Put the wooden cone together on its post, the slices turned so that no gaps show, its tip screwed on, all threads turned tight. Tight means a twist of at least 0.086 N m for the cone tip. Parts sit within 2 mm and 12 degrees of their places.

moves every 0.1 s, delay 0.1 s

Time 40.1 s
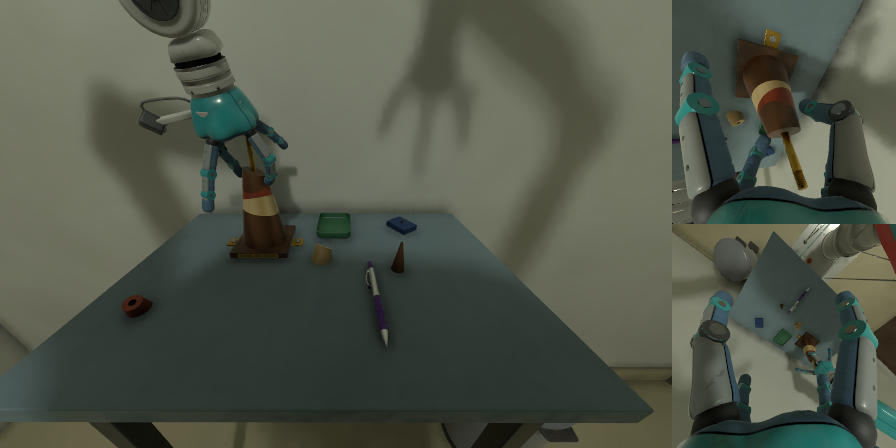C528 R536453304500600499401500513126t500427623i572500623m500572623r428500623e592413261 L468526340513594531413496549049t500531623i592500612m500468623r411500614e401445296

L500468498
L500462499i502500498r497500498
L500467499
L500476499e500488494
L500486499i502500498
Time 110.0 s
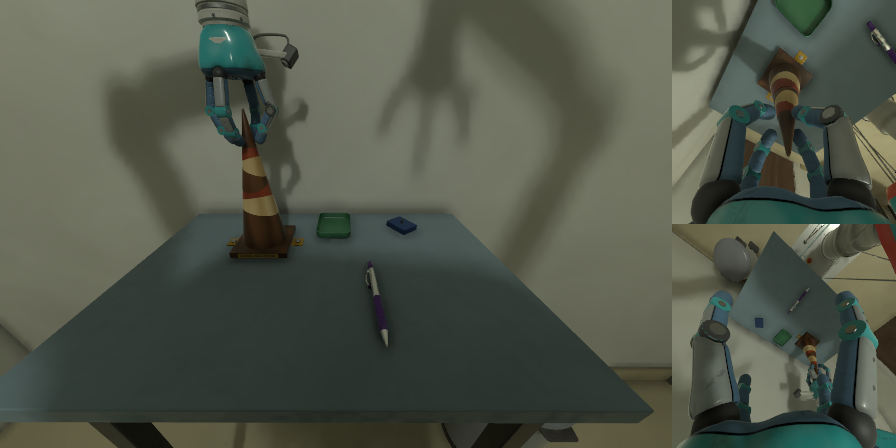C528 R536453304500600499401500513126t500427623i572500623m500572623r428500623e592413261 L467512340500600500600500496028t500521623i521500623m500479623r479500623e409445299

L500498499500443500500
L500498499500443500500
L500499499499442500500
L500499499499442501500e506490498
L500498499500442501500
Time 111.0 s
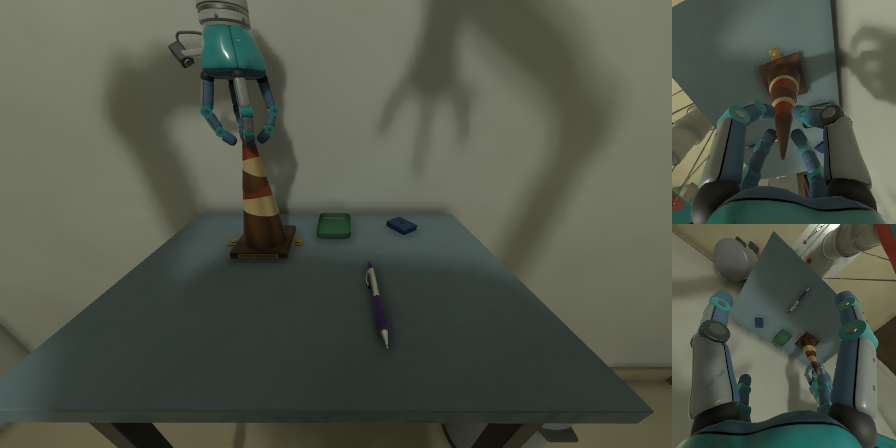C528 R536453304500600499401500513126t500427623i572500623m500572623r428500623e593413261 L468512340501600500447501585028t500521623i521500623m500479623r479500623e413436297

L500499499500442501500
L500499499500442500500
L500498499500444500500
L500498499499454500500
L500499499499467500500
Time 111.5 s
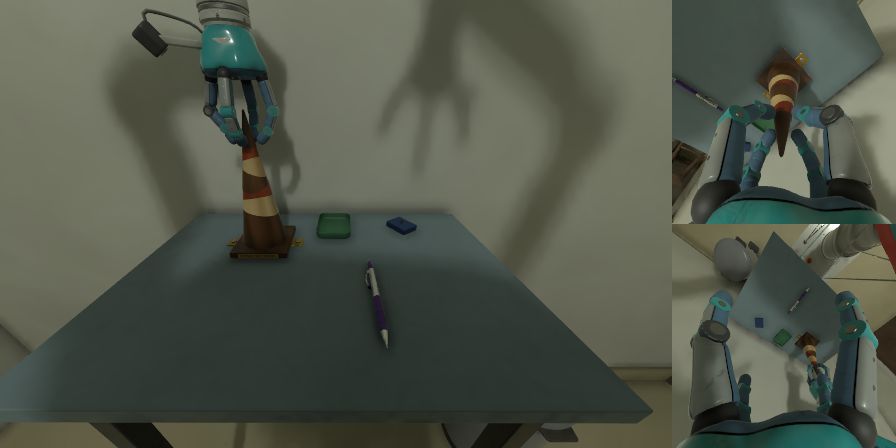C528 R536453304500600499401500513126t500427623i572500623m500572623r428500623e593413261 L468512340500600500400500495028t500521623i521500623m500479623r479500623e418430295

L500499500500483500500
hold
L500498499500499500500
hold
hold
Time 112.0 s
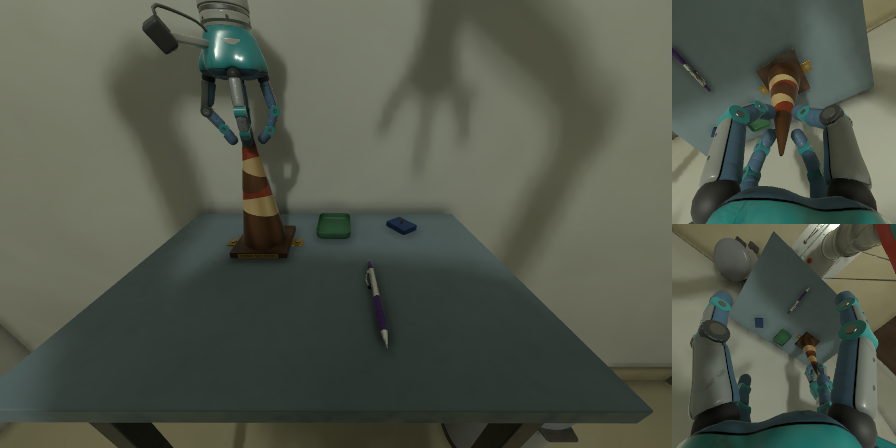C528 R536453304500600499401500513126t500427623i572500623m500572623r428500623e593413261 L468512341500600500404500473028t500521623i521500623m500479623r479500623e419429294

Lt500496500i497500500m500504500r503500500
Lt500489500i489500500m500511500r511500500
hold
Lt500497499i495500498m500506498r505500498
Lt500491494i485500491m500515491r514500491
Lt500483488i475500483m500525482r523500484
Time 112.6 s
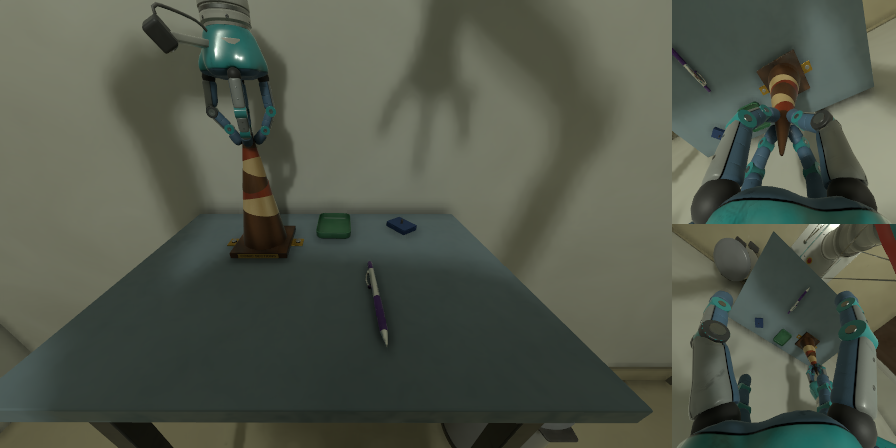C528 R536453304500600499401500513126t500427623i572500623m500572623r428500623e593413261 L468512341500600500404500473015t500514624i515500624m500486624r487500623e419429294

L499499499500502500500t500485491i479500487m500521487r518500489
L499498499501511500500i479500487m500520487
L499498499501523500500m500521487
L499498499500538500500
L499498499500548500500t500485490i477500485m500522485r518500488e494507502
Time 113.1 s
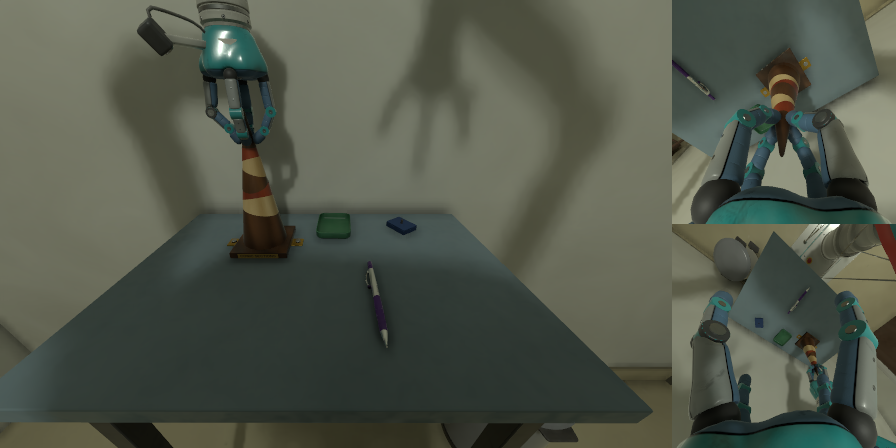C528 R536453304500600499401500513126t500427623i572500623m500572623r428500623e592413261 L468512340500600500400500490012t500512622i514500622m500487622r489500621e418430295

L499498499501553500500t500483489i475500483m500525482r521500486
L499498499501554500500t500481487i472500480m500528479r524500483
L498498499500554500500t500480486i471500478m500529477r525500481
L498498500500554500500i472500479
L498498500501554500500t500481487
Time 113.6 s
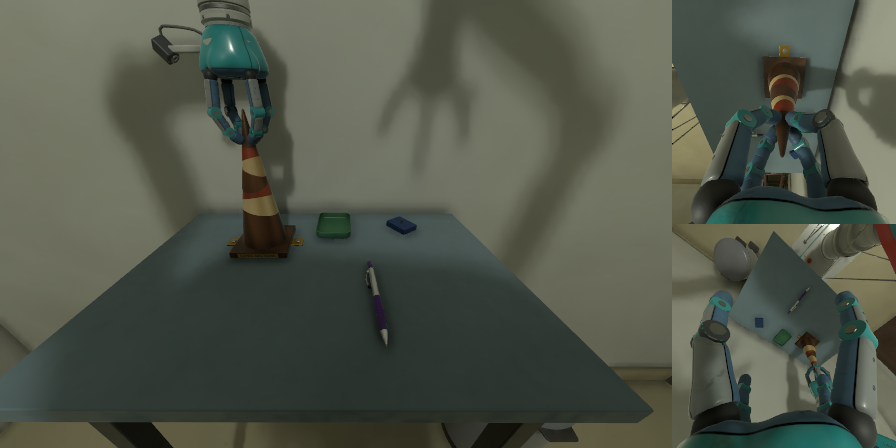C528 R536453304500600499401500513126t500427623i572500623m500572623r428500623e592413261 L468512340500600500436500577011t500512621i513500621m500488622r489500621e415435296

L497498500501554499500
L497498500501553499500e494506501
L497498500501554500500
L497498500501554500500
L497498501501554500500
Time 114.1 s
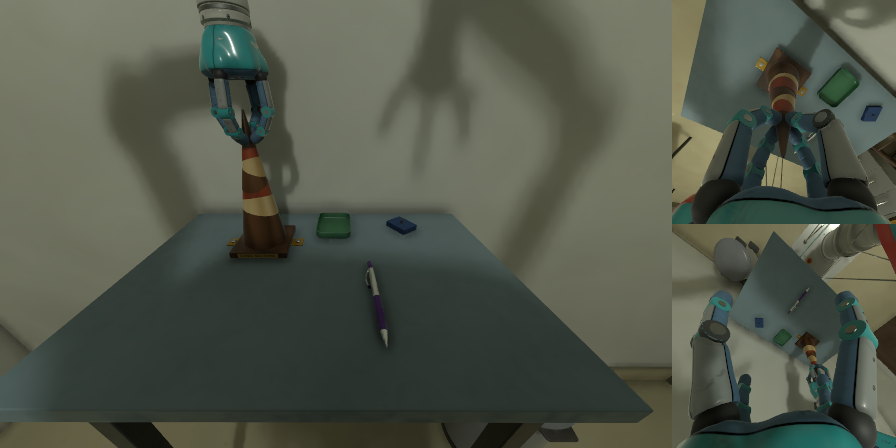C528 R536453304500600499401500513126t500427623i572500623m500572623r428500623e592413261 L468512340501600500531500595011t500512621i513500621m500488622r489500621e411440298

L497498501501555500500
L497498501501555500500
L497498501501554500500e497505501
L497498501501552500500
L498499502500543500500t500480486m500528479
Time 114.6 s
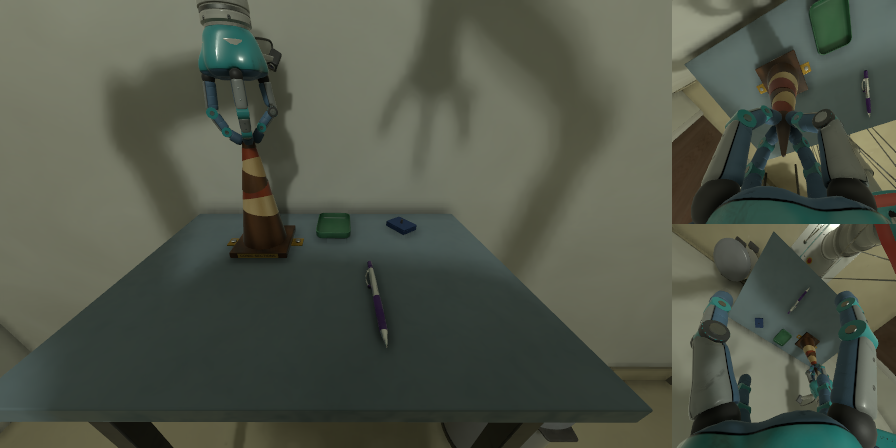C528 R536453304500600499401500513126t500427623i572500623m500572623r428500623e592413261 L468512340500600500597500524011t500512621i513500621m500488621r489500621e409444299

L498499501500532500500
L498499501501517500500
L498499501501506500500i474501480m500527480r526501481
hold
hold
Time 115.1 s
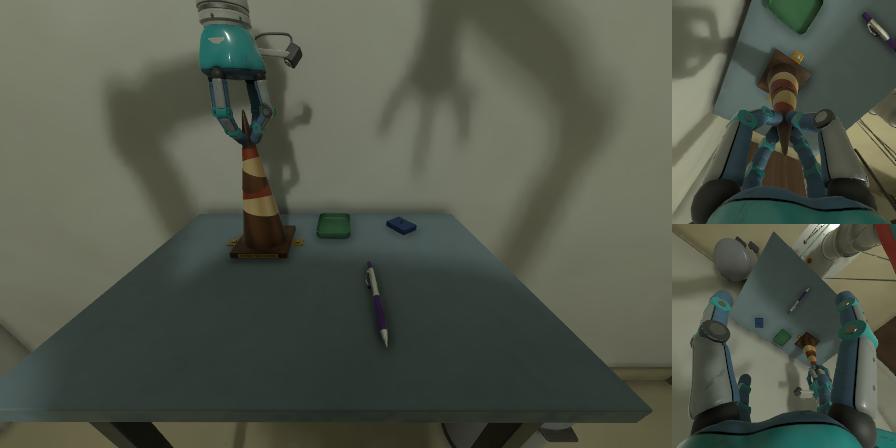C528 R536453304500600499401500513126t500427623i572500623m500572623r428500623e592413261 L468512340500600500597500476010t500512621i512500621m500489621r489500621e409446299

L498499501500510500500i474501481m500526481r526501481
L498499501500521500500
L498499501501529500500i474501481r526501481
L498499501501534500500t500479486i474501481r526501482e499502500
L498499501500535500500i474502481r526502482
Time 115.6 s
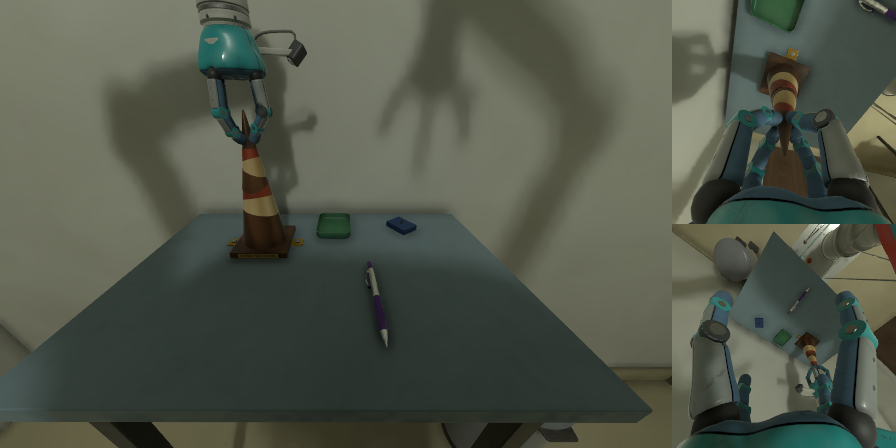C528 R536453304500600499401500513126t500427623i572500623m500572623r428500623e592413261 L468512340501600500587499450010t500512621i512500621m500489621r489500621e408447300

L498499501500535500500i474502480r526502481
L498499501501534500500i474502480r526502481
L498499501501533500500i474502480r526502481
L498499501501531500500i474502480r526502481
L499500500500530500500i473502480m499525482r525502482
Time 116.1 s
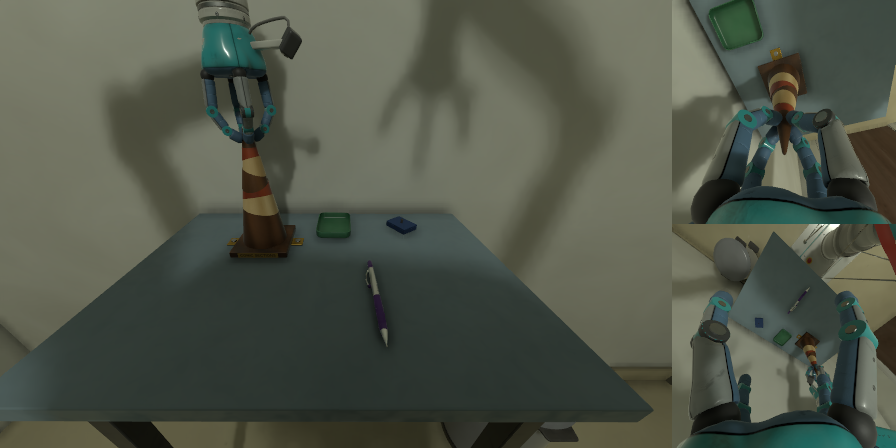C528 R536453304500600499401500513126t500427623i572500623m500572623r428500623e592413261 L468512340501600500541499409010t500513622i512500621m500490621r489500621e408449300

L500500500500529500500t500478485i471502479m499523483r522502484e502500501
L500500499500528500500i471502479m500522484r521503485
L500500499501527500500i471503479r522503485
L500500499501527500500t500477483i471503478r521503485
L500500498500526500500t500477484i471503478r521503485
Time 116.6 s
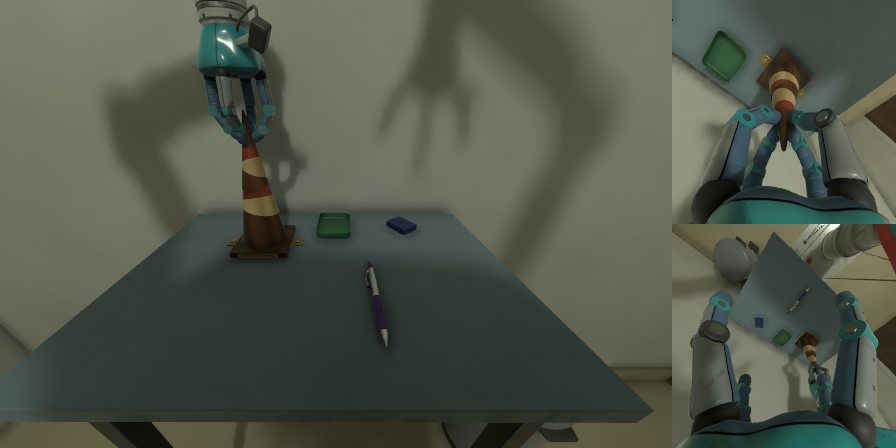C528 R536453304500600499401500513126t500427623i572500623m500572623r428500623e592413261 L468512341501600500490500401009t500514622i514500621m500491620r491500620e407450300

L499501498500525501500i471503478m500521485r520504486
L499501498500524501500i471504478r520504486
L499501498500524500500i470504478r520504486
L499501498500523500500t500477483i470504477r520504486
L499501497500521501500t500476483i470504477r519504486
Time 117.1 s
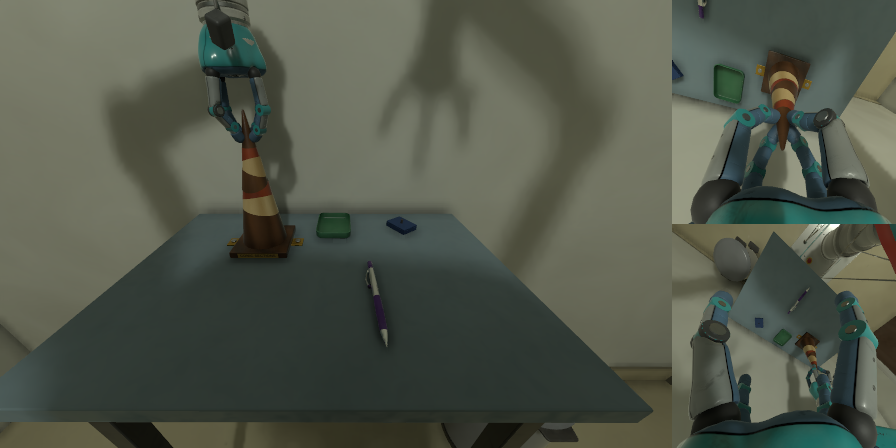C528 R536453304500600499401500513126t500427623i572500623m500572623r428500623e592413261 L468511341501600500447501415009t500513622i514500622m500491620r492500620e407452300

L499501497500518501500i469504477m501520486r519505487
L498501497499514500500i469504477m501520486r519505487
L498502497499508500500t500477484i469504477m501520486r519505487
Li469504477m501520486r519505487
Lt500476483i469505477m502520486r518505487
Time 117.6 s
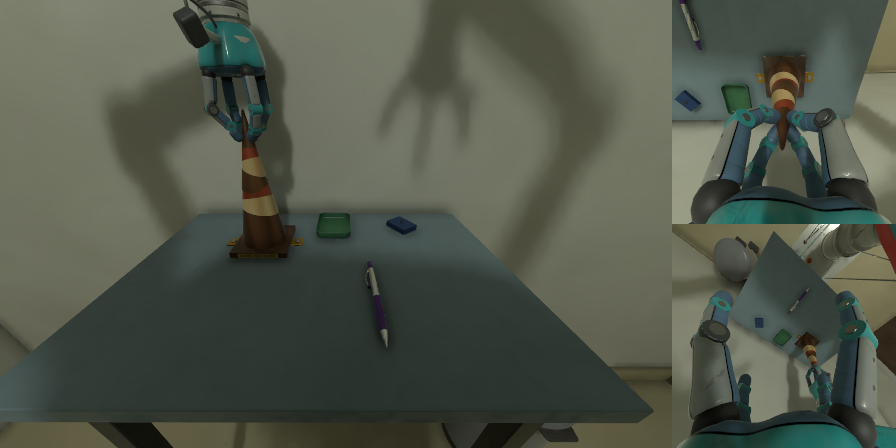C528 R536453304500600499401500513126t500427623i572500623m500572623r428500623e592413261 L468511341501600500427501432009t500513621i514500622m500491620r492500620e407453300

L498502497500501501500i469505476m502520486r518505487
Li469505476m502520486r518505487
Lt500482488i475504483m502516490r514502491
Lt500494497i491502496m501506498r505502498
Lt500501500i501500500m500499500r499500500
Lt500502500i502500500m500498500r498500500
L499500498t500504500i502500500m500497500r497500500
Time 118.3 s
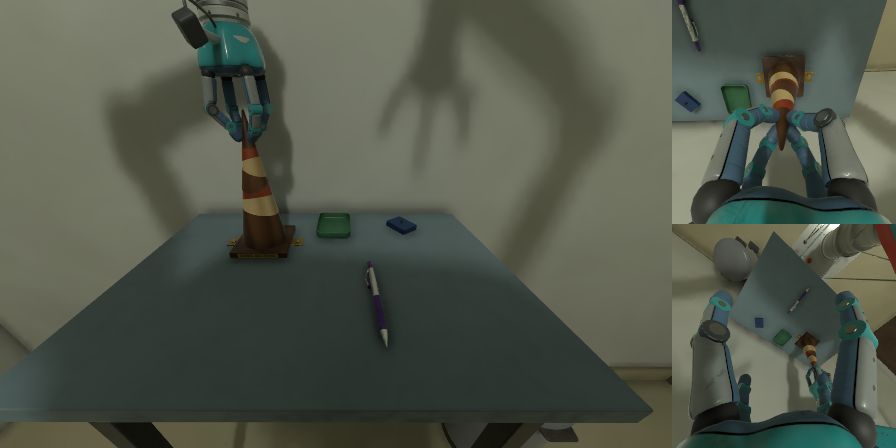C528 R536453304500600499401500513126t500427623i572500623m500572623r428500623e592413261 L468511341501600501426501433010t500513622i516500622m500490621r491500620e407453300

L500490498t500505500i503500500m500497500r496500500
L500478498t500513501i513500500m500484501r484500502
L499465497t500521502i521500501m500474501r475500503e501480495
L498458493500498500500t500527502i527500501m500470502r469500503e499478493
L495462480500493500500t500523501i522500501m500475501r473500502e490481490
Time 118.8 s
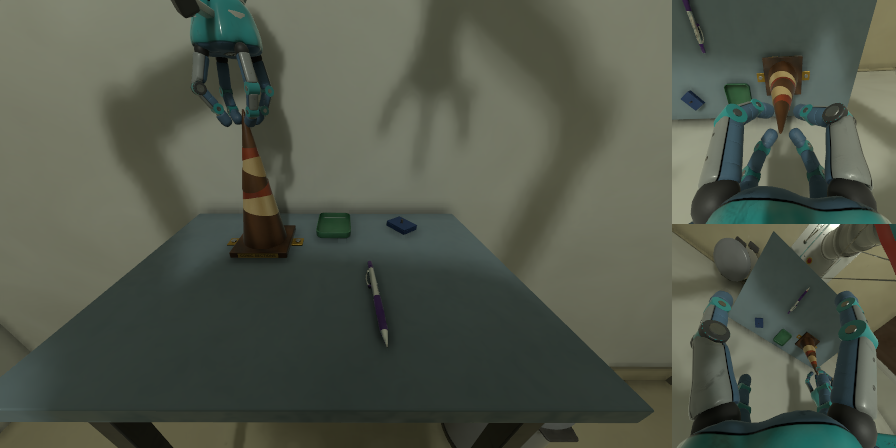C528 R536453304500600499401500513126t500427623i572500623m500572623r428500623e592413261 L468503340500600500426500433038t500527623i527500623m500476622r478500622e407448299

L491472467500488500500i514500500r482500500e481483486
L488483463500486500500t500506499
L489490465499487500500
L493494475499491500500m500498500
L496496485500495500500i501500500r499500500
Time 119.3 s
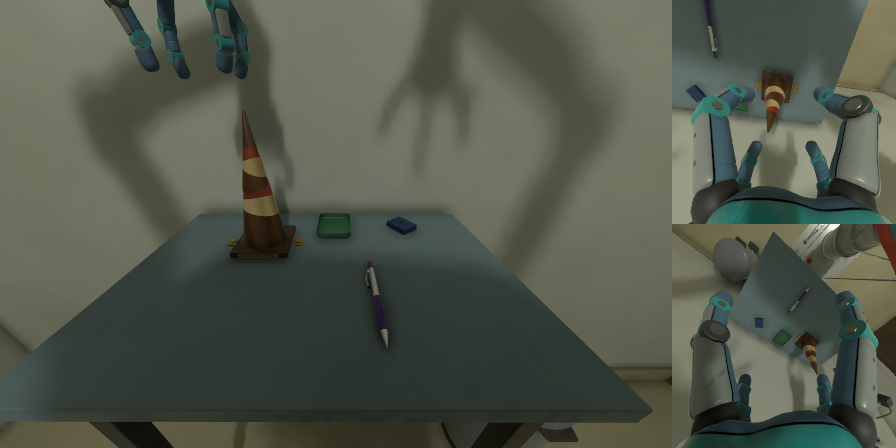C528 R536453304500600499401500513126t500427623i572500623m500572623r428500623e593413261 L463491325501600500440500420085t500549623i549500623m500451623r451500623e398440292

L498497493
L499498497
L500499499
hold
hold
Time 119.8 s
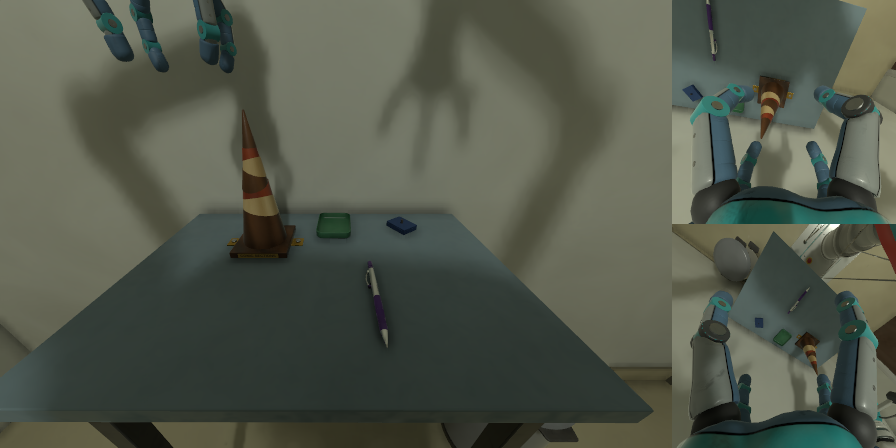C528 R536453304500600499401500513126t500427623i572500623m500572623r428500623e592413261 L462490321501600500444500417086t500549623i549500623m500450623r451500623e395439290

hold
hold
hold
hold
hold
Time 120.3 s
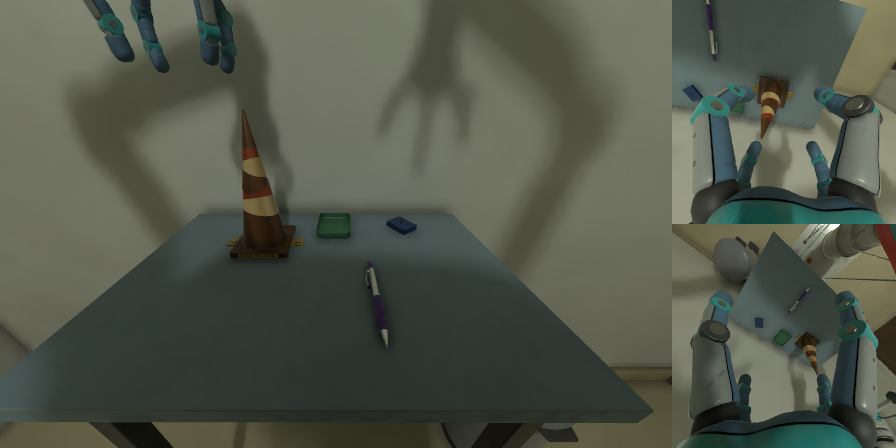C528 R536453304500600499401500513126t500427623i572500623m500572623r428500623e592413261 L462490321501600500444500417086t500549623i549500623m500450623r451500623e395439291

hold
hold
hold
hold
hold
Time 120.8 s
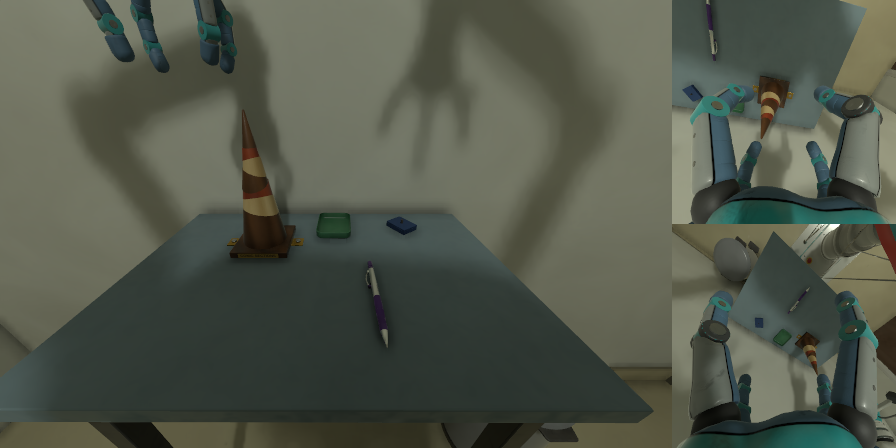C528 R536453304500600499401500513126t500427623i572500623m500572623r428500623e592413261 L462490321501600500444500417086t500549623i549500623m500450623r451500623e395439291

done
